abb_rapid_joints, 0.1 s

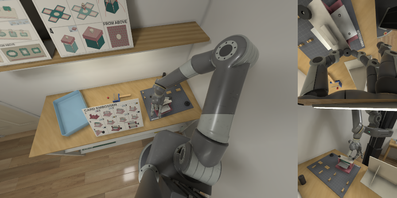R joints 1 49 41 123 -74 38 -112, 408 254 147, 0 1 -100, -98 -20 0, 21, tips 0 -23 175, 30 95 176, 0 21 178, -30 95 177. Torso joints 927. Base. Head 20 61. Camera 2 180 979, 46 17 -87, 35 -94 0
MoveAbsJ [0.9,49.1,41.2,123.4,-74.2,37.9,-111.8], vmax, fine, tool0;
g_MoveTo 20.5;
Set_thumb [0.0,-23.2,174.8];
Set_index [30.3,94.9,176.1];
Set_middle [0.0,20.7,177.6];
Set_ring [-30.3,94.8,176.6];
Set_torso [927.0];
Set_base [0.0,0.0,0.0];
Set_head [20.2,60.6];

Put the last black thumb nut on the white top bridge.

MoveAbsJ [0.8,49.8,40.9,123.0,-73.9,38.1,-111.9], vmax, fine, tool0;
g_MoveTo 5.7;
Set_thumb [0.0,-8.4,168.9];
Set_index [30.3,94.8,176.1];
Set_middle [0.0,-4.8,167.4];
Set_ring [-30.3,94.7,176.6];
